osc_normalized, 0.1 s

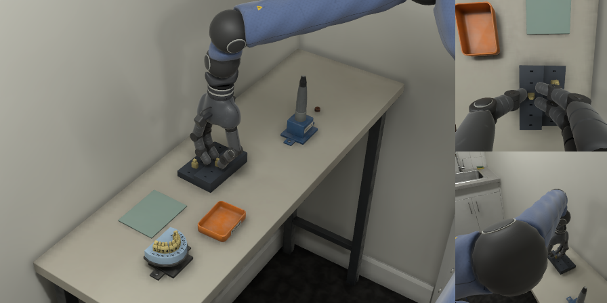R 836 -72 62, 1 8 -100, 99 15 2, 14, tips 0 -19 177, 15 17 178, -15 18 178. Base. Camera -181 795 1126, 59 -52 -62, -67 -75 0

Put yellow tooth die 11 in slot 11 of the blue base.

[0.001, -0.001, -0.010, 0.000, 0.000, 0.000, 0.82, 0.000, 0.000, 0.000, 0.000, 0.000, 0.000, 0.000, 0.000, 0.000, 0.000, 0.000, 0.000]
